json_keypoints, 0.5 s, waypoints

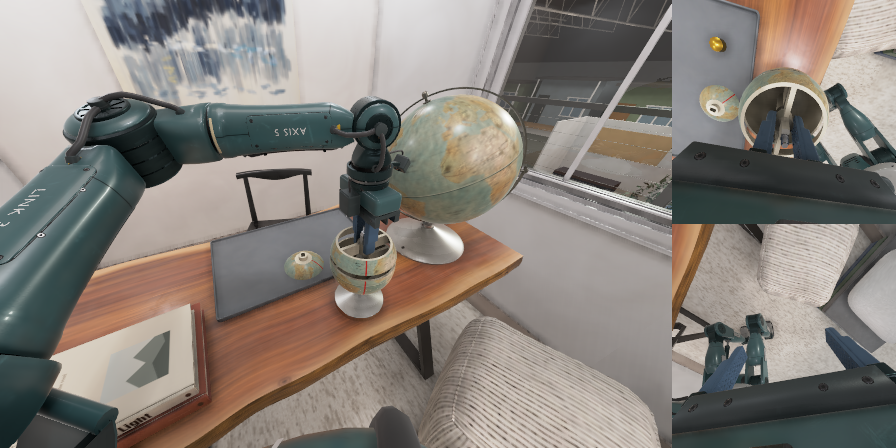R 278 -371 1011, 0 0 -100, 0 -100 0, 110. L 445 35 930, -1 -2 -100, -77 -64 2, 23. Base. Head 12 35. Camera 115 18 1201, 80 17 -57, 21 -98 0
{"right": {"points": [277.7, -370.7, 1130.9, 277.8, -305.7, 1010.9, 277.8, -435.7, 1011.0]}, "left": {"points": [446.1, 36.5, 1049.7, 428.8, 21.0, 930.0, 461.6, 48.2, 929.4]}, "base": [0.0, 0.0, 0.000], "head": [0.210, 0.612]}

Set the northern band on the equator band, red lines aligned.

{"left": {"points": [445.1, 34.7, 1035.5, 437.5, 27.6, 915.5, 453.0, 40.4, 915.5]}, "base": [-0.1, -0.2, 0.000]}
